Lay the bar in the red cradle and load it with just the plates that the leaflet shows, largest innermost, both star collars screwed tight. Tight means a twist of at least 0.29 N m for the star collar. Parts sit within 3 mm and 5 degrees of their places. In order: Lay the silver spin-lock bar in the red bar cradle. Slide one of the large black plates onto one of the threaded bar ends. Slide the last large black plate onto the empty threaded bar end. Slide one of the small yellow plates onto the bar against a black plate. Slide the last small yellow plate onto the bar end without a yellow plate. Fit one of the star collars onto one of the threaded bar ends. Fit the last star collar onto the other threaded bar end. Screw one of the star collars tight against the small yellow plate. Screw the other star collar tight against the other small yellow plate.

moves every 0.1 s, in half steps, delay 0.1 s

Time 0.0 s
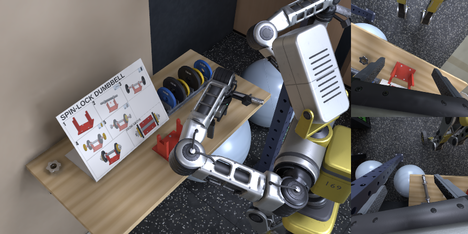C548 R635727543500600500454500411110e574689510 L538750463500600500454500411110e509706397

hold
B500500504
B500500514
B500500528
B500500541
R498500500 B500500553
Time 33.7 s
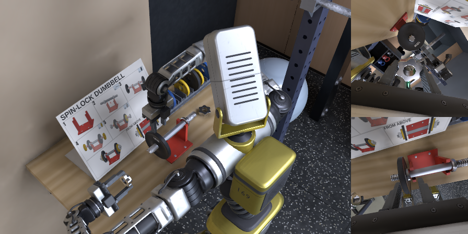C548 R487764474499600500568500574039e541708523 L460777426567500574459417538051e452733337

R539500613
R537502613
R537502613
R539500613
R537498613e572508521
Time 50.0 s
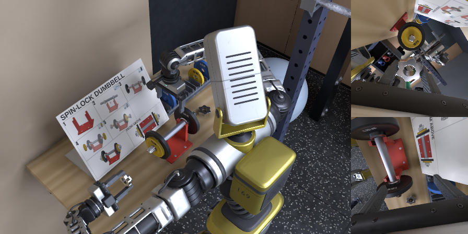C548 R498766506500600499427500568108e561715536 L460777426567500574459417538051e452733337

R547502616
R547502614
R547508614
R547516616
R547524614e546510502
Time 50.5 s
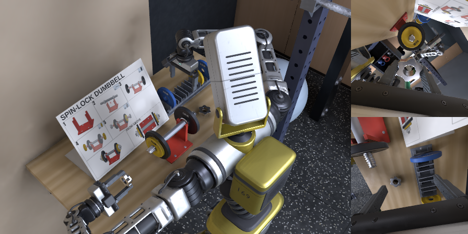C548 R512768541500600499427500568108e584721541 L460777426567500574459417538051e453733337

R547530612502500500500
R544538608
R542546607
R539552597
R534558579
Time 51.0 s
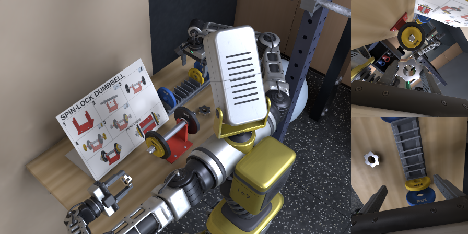C548 R523777567500600499427500568108e590724541 L460777426567500574459417538051e453733337

R521572548
R506582520
R498574504
R498554500
R500528498
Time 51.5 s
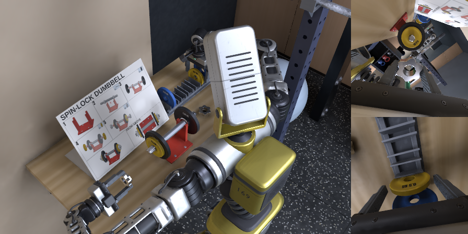C548 R527796576500600500427500568108e590732541 L460777426567500574459417538051e453733337

hold
hold
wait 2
R500500500500500500460
R500500500500500500460
R500500500500500500460
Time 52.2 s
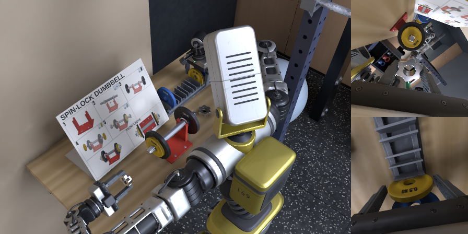C548 R527798576499600500427499568090e589733541 L460777426567500574459417538051e453733337

R502502498500500500490
R502498500500500500490
R502484500500500500490
R502464498
R499436494500500500500
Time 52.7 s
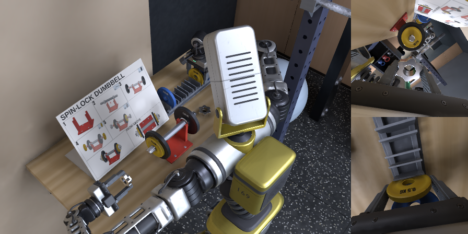C548 R527797576500600500427500568090e590733541 L460777426567500574459417538051e453733337

R499422486e506468499
R498442460e518474498
R497474430e526488498
R497494406e532494495
R496500392
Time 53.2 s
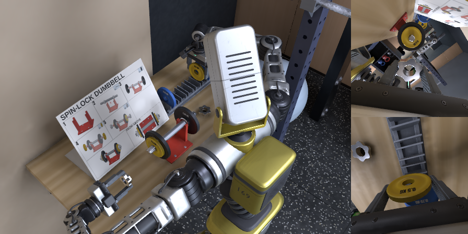C548 R527784568500600501427500568090e594727541 L460777426567500574459417538051e452732337

R499504384
R497504382
R497508382
R497508384
R497506386
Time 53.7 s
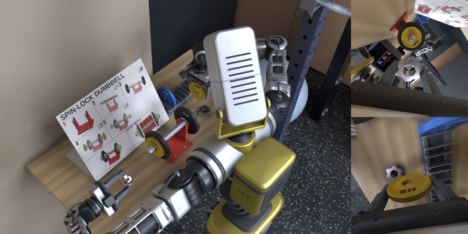C548 R526786538500600501427500568090e598727540 L460777426567500574459417538051e453733337

R496504394
R496502420
R497502448
R500500474
hold
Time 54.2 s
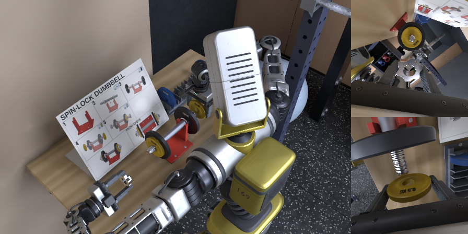C548 R526787514500600501427500568090e592728541 L460777426567500574459417538051e453733337

hold
hold
R493498491
R488498483500498500500
R484498481
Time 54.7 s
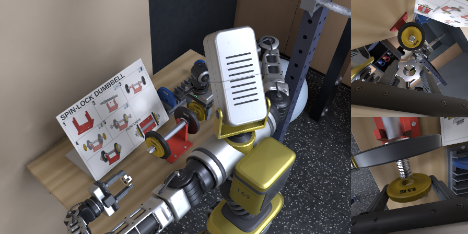C548 R525788512500600500427500568090e591728541 L460777426567500574459417538051e453733337

R484498481e478492502
R478496476
R473496468
R471498469
R475498474
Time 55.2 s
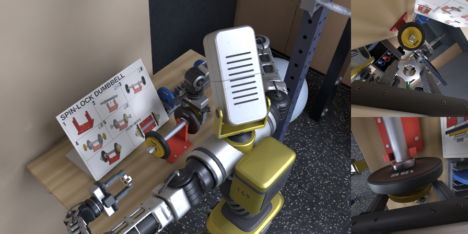C548 R519788505500600500426500567090e582727541 L460777426567500574459417538051e453733337

R487496485
hold
R500496498
hold
R500500498500500500518
hold
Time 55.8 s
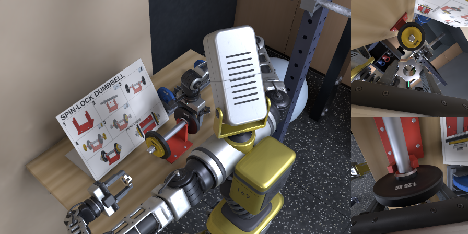C548 R516788502500600500426500567090e577727541 L460777426567500574459417538051e453733337

hold
hold
R502498502
R507484505
R511470513500498500466
R518474524500488500500
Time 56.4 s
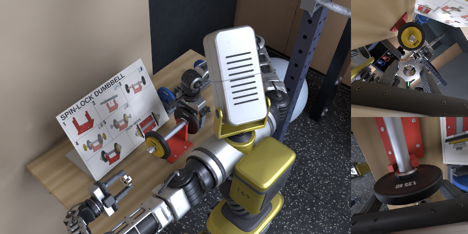C548 R517786503500600500426500567108e578727541 L460777426567500574459417538051e453733337

R526490538500476500500
R541520556498454498500
R551546576500436498500
R552556585500430500500e584518492
R548554582500430500500
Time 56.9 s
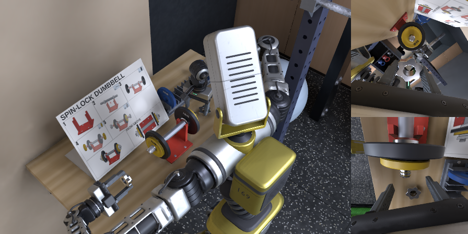C548 R525787516500600500409500541074e593728541 L460777426567500574459417538051e453733337

R538540565500446500500
R526526544500464500500
R512512521502480500500
R505504508
R500500500
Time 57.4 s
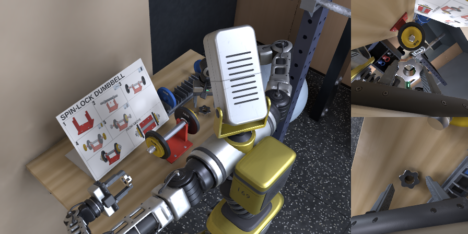C548 R534797531500600500400500499074e605731539 L460777426567500574459417538051e452733337

hold
hold
hold
R500520500500502500500
R500540500500504500500
R500548502500506500500
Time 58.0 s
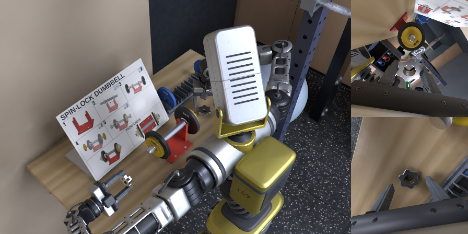C548 R534798531500600500400500499074e605731539 L460777426567500574459417538051e452733337

R500544502500506500500
R500528502
hold
hold
hold
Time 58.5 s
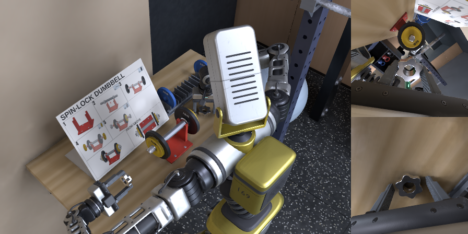C548 R534807531500600500400500502074e603735539 L460777426567500574459417538051e452733337

R500498500500500500460 L505504516
R500496500500500500460 L514510537
R500482500500500500460 L526518566
R500466496496500502490 L535524589
R497458488485496513490 L541526599e458536566
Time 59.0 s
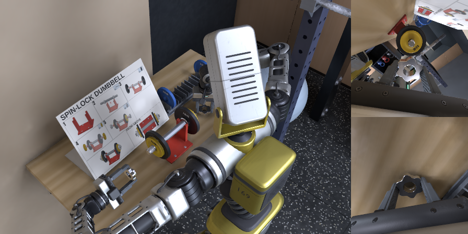C548 R534804531499600499400499502051e604734539 L465781439568500574459417538051e447738344

R494458480472490527490 L543524594500500500500
R492466479462484540500 L537512571
R490474477454482548500 L528504544
R488478477455484550500 L516502521
R488476477457484552500
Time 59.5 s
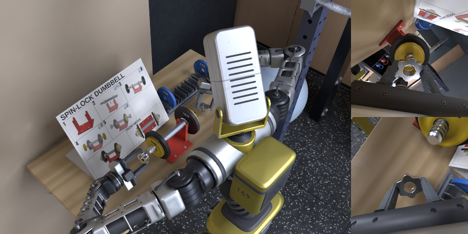C548 R532796525471590467406467496051e617733534 L473784456568500574459417538051e441743355

R490472477459486554500
R492470479459488556500
R492470479461488556500
R494472482465490552500
R495476486474494543500
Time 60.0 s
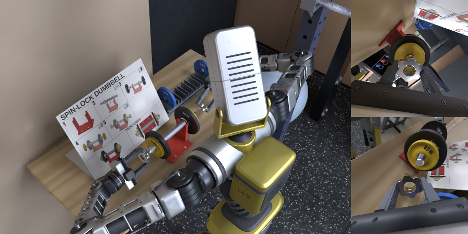C548 R529788519439543433437423508051e624737530 L474785456568500574459417538051e441744356

R495482492481498532500
R497490492486498521500
R499494492491498513500e501528494
R499494494493498511500e507542487
R499496494491498513500e506552483
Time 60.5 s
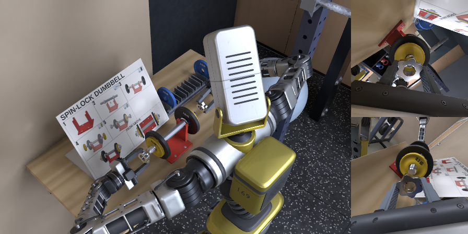C548 R528785517434523428452414516051e624741530 L474784456568500574459417538051e441744356

R499496494490500517500e506558479
R499498494488500517500e506560475
R497498490488500519500e500564474
R493496485488500521500e497566470
R484496477491500515500e493558472
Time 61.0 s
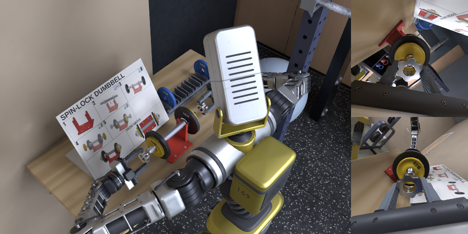C548 R528784515432503426468409526051e625760522 L474785456568500574459417538051e441744356

R477498474e490542481
R480498480e493524489
hold
hold
R495502492 L505498508
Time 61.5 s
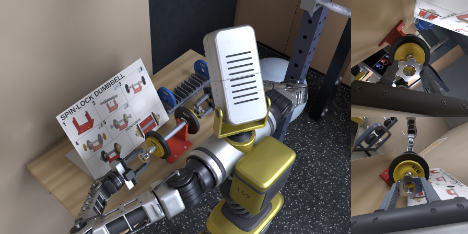C548 R524784511432500426470409527051e624766519 L474784456568500574459417538051e441743356

R489502485e497516492 L509498515
R487500485e495520490 L512498517
R491500489e497516490 L511498513
R495500492e497508494
Re498504498 L505498506
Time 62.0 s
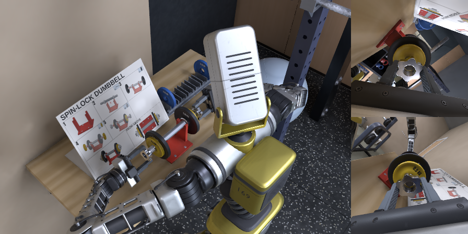C548 R522784509432500427470409528051e623769518 L476784458568500574459417538051e440745358

R495500492498500500500
hold
R495500492494500497500 L505498506506500503500
R495500494469500469500 L504498504531500533500
R498502496442500437500 L504498504558500563500
R498502496426500423500 L504498504572500578500
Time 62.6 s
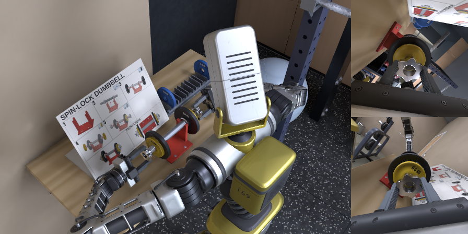C548 R522784509432500426456420541051e623769518 L476784459568500574474407524051e441745358

R498502496424500421500 L504498504576500579500
R498502496424500421500e500472518 L504498504576500581500
R499502494424500419500 L504498504576500581500
R499502494424500419500 L504498504576500581500e504510498
R499502494426500419500 L504498504576500581500
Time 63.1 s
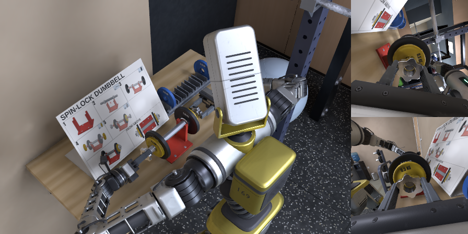C548 R522784508432499427427508568051e623762523 L476784459568500574544420459051e443749356

R499502494426500419500 L504498504574500581500
R499502494424498419500 L504498504574500581500
R499500494424498419500 L504500504576500581500
R499500494424498421500 L504500504576500581500e504510500
R499500494424498421500 L504500504574500581500
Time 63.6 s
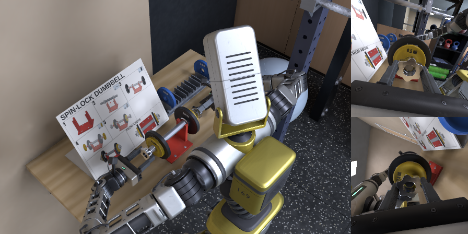C548 R522784508432500427467589531051e622757526 L476784459568500573573509432051e444752354

R499500494426498423500 L504500504572500578500
R499500494442498439500 L504500504556500561500
R502500496460498458500 L502500502540500542500
R502500496467498467500 L502500502533500535500e512520495
R502498498469498469500 L502500502531500533500e523538490
